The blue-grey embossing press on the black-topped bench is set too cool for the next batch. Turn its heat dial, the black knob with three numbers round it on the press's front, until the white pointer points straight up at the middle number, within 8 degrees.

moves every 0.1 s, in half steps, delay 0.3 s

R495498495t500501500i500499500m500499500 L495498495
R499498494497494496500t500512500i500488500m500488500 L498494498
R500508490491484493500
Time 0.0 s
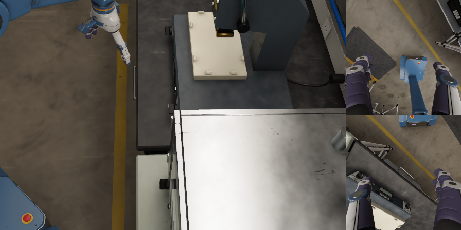C557 R465720447500600500426500567126t500425646i512574647m488574647e410636385 L382720523500600500574500433126t500575645i512426647m488426647e326635461

R504516483482472491500t500510499i500490499m500490499
R509520476476462486500t500507499i500490499m500490499
R510522472469458484500t500506500i500489500m500489500 L495500495
R510520472467456485500t500506500i500488500m500488500
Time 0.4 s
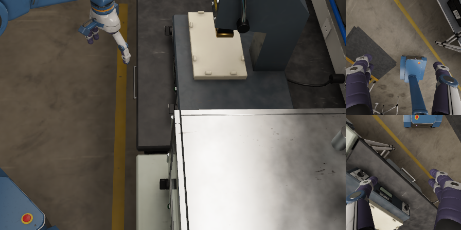C557 R467723445506599491417510555105t500438646i512560647m488560647e409637387 L382720523500600500574500433126t500575645i512426647m488426647e326636461

R512518472466454487500t500506500i500488500m500488500
R512520474466454487500t500507500i500488500m500488500
R514520474464454487500t500508500i500488500m500488500
R514520476464458489500t500509500i500488500m500488500
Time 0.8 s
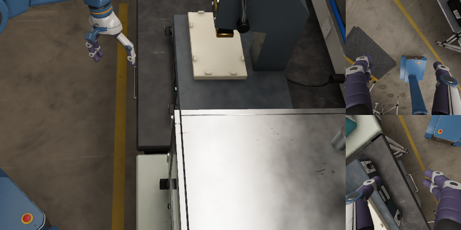C557 R471727439522594472406528521083t500446646i512546647m488546647e407640392 L382720523500600500574500433126t500575645i512426647m488426647e326636461

R514520476462458490500t500509500i500495500m500495500
R515518478462458492500t500509500i500495500m500495500
R515518479460458492500t500509500i500496500m500496500
R515520479460460492500t500504500i500499500m500499500
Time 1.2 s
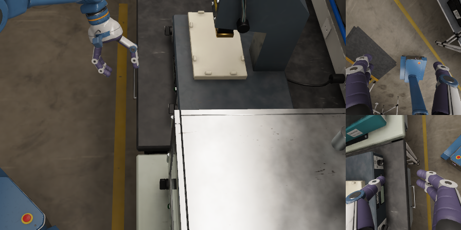C557 R475732434540582458408535482061t500456646i512535647m488535647e405645397 L382720523500600500574500433126t500575645i512426647m488426647e326636461

R513522480460460492500t500509499i500492499m500492499
R513522480460460492500t500505500i500498500m500498500
R513522480458460492500t500505500
R513522482457462494500t500510498i500494499m500494499
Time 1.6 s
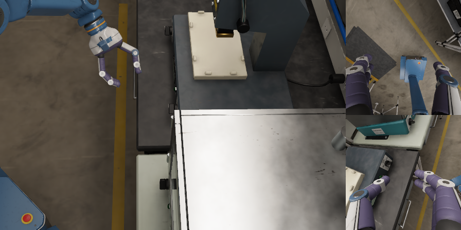C557 R479735431555568451419530450050t500463645i512531647m488531647e403650401 L382720523500600500574500433126t500575645i512426647m488426647e326636461

R514522484457460494500t500501500i500501500m500501500
R514522484459462494500
R514522486459462494500
R516522483457462496500
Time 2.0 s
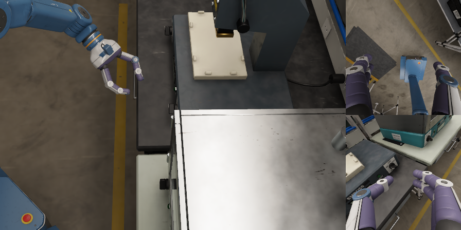C557 R484740428572549451438513422037t500472644i512527646m488527646e403655404 L382720523500600500574500433126t500575645i512426647m488426647e326636461

R518520485457462496500
R520520485455462497500i500501500m500501500
R520518485455462497500
R522518483455464499500
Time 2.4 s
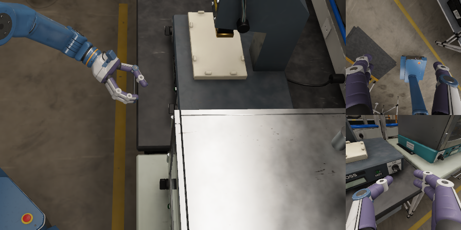C557 R489745425587531462465483408044t500469645i512530646m488530646e404660405 L382720523500600500574500433126t500575645i512426647m488426647e326636461

R522518483455464497500
R524518482455464497500
R520518485459468496500
R516516487465474497500
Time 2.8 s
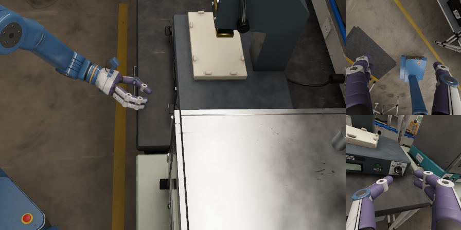C557 R494749423596519478489453412045t500469645i512530646m488530646e410665403 L382720523500600500574500433126t500575645i512426647m488426647e326636461

R511512490473478496500
R505508491481484497500
R501504494490490500500
hold
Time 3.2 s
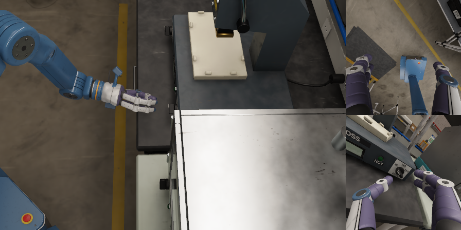C557 R498753421599513492503434425045t500469645i512530646m488530646e416668400 L382720523500600500574500433126t500575645i512426647m488426647e326636461

hold
R496498499500500498500
hold
R501500496500500500500t500505500i500495500m500495500
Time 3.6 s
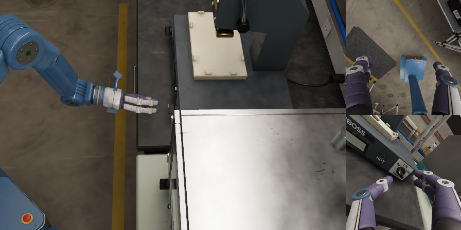C557 R498753421599513495505431428045t500469645i512530646m488530646e418669399 L382720523500600500574500433126t500575645i512426647m488426647e326636461

R515508494
R529516492t500505500
R537518492t500505500i500495500m500495500
R535514493t500505500
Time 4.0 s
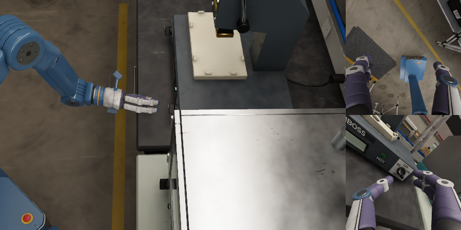C557 R501755421599513495505431428037t500473645i512527646m488527646e419670398 L382720523500600500574500433126t500575645i512426647m488426647e326636461

R527508494500498500500t500505500i500495500m500495500
R521502495t500505500i500496500m500495500
R513498494t500505500i500496500m500496500
R507498495t500505500i500496500m500495500
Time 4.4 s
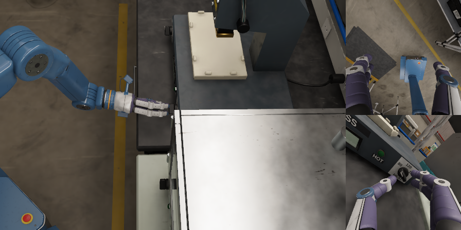C557 R508758420599513496506431428026t500479645i512522646m488522646e423675395 L382720523500600500574500433126t500575645i512426647m488426647e326636461

Rt500505500i500496500m500496500
Rt500505500i500496500m500495500
Rt500505500i500495500m500495500
Rt500505500i500495500m500495500
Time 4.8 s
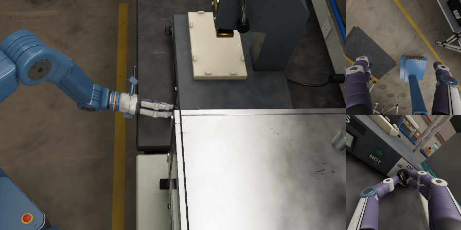C557 R510758420599513496506431428015t500485645i512517646m488516646e424676394 L382720523500600500574500433126t500575645i512426647m488426647e326636461

Rt500499500i500495500m500501500
Ri500495500
Ri500495500
Ri500495500
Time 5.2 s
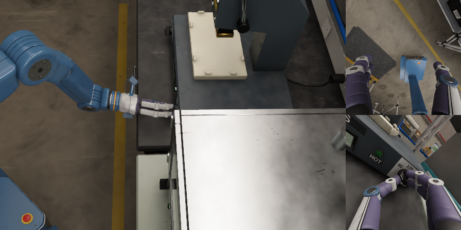C557 R510758420599513496506431428010t500487646i512512646m488515647e424676394 L382720523500600500574500433126t500575645i512426647m488426647e326636461

Ri500495500
R497496496504500499500t500507497i500495498m500494498
R497498496516500502500t500519491i500487493m500485494
R499498496531500501500t500528484i500479488m500478490
R497498494536500500500t500528483i500478487m500477489
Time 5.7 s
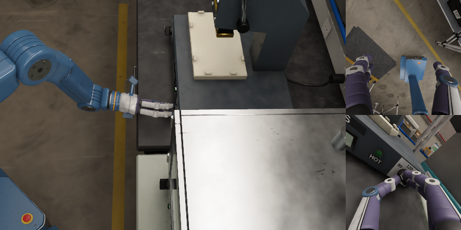C557 R510758420599512496506432427008t500486645i512507647m488515646e424676394 L382720523500600500574500433126t500575645i512426647m488426647e326636461

R497498494539500502500t500527484m500477489
R497498494539500502500
R497498494539500502500
R497498494537500502500
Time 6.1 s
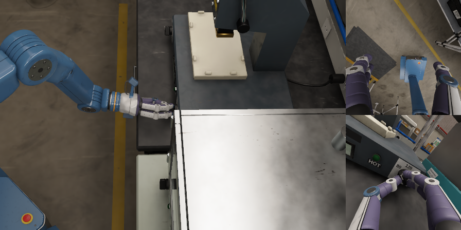C557 R510758420599514499506448415004t500489644i512507646m488513646e425675393 L382720523500600500574500433126t500575645i512426647m488426647e326636461

R497498494537500502500
R497498494536500500500
R497500494536500500500
R497500494539500502500
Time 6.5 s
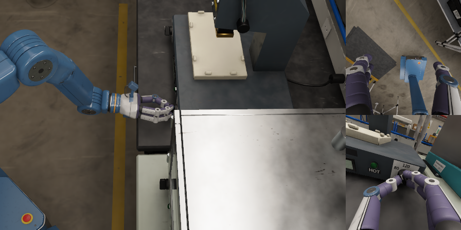C557 R510758420599515503507474404003t500489644i512507646m488513646e426673391 L382720523500600500574500433126t500575645i512426647m488426647e326636461

R497500494537500502500
R497500496533500501500
R495500497526500500500
R495500497518500501500
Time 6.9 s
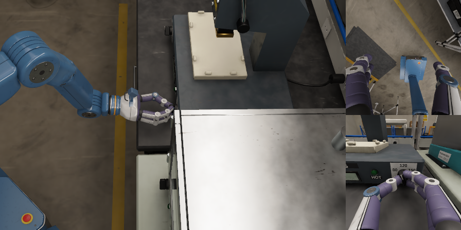C557 R510758420599515507507502400003t500489644i512507646m488513646e427673390 L382720523500600500574500433126t500575645i512426647m488426647e326636461

R497500496512500500500
R495500497506500501500 L495498497
hold
R497500496500500500500
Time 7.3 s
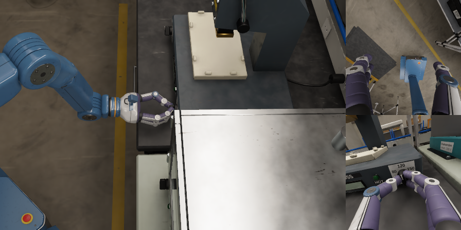C557 R510758420598514510507519402003t500489644i512507646m488512646e428673389 L382720523500600500574500433126t500575645i512426647m488426647e326636461

hold
R495500497t500519490i500484492m500485493
Rt500506498i500495498m500495499
R493500497t500499500i500501500m500501500
R493498497t500497500i500503500m500503500
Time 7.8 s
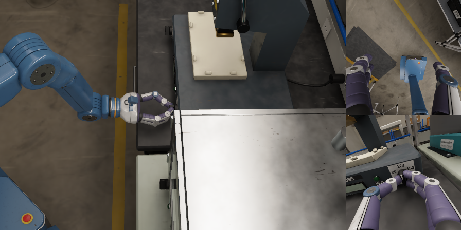C557 R510758420599514510507522403004t500489644i512507646m488512646e428673389 L382720523500600500574500433126t500575645i512426647m488426647e326636461

R493498497t500495500i500506500m500505500
R493496497t500481500i500521499m500519500
R491496495t500480500i500524500m500519500
R483494495t500486500i500518500m500513500
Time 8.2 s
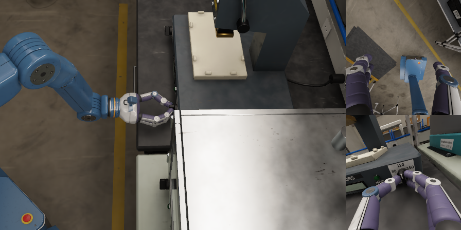C557 R509758420598514510507521403011t500485645i512511646m488516646e428673390 L382720523500600500574500433126t500575645i512426647m488426647e326636461

R471492492i500508500
R452484491m500501500
R438478489
R427472489
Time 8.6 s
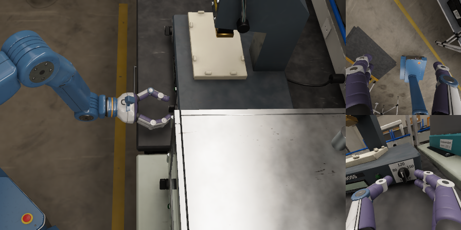C557 R506757420598514510507521403049t500467645i512532646m488533646e427671391 L382720523500600500574500433126t500575645i512426647m488426647e326636461

R426472489
R440478491
R456484493
R477492493
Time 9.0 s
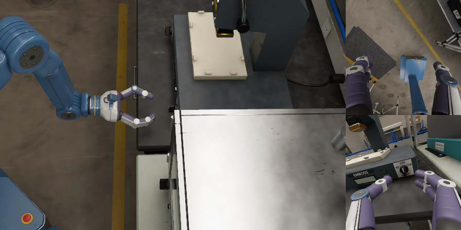C557 R492753418598514510507521403049t500466645i512533646m488533646e420664395 L382720523500600500574500433126t500575645i512426647m488426647e326636461

hold
hold
hold
hold
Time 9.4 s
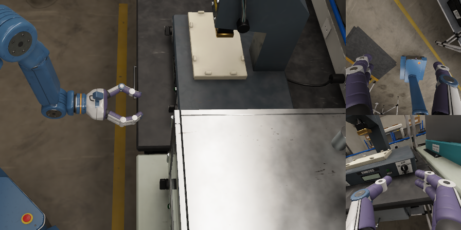C557 R486751417598514510507521402049t500466645i512533646m488533646e416662398 L382720523500600500574500433126t500575645i512426647m488426647e326636461

hold
R495498497
R495496495
hold
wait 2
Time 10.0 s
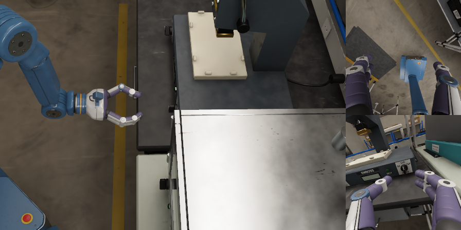C557 R486751417598514510507521402049t500466645i512533646m488533646e415661398 L382720523500600500574500433126t500575645i512426647m488426647e326636461

hold
hold
hold
hold
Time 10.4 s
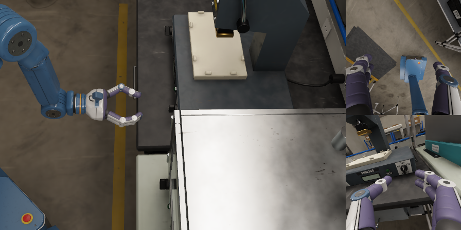C557 R486750417598514510507521402049t500466645i512533646m488533646e415661398 L382720523500600500574500433126t500575645i512426647m488426647e326636461

hold
hold
hold
hold
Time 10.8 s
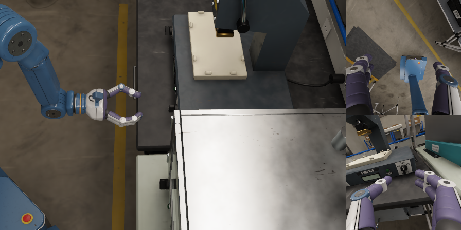C557 R486750417598514510507521402049t500466645i512533646m488533646e415661398 L382720523500600500574500433126t500575645i512426647m488426647e326636461

hold
hold
hold
hold
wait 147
done
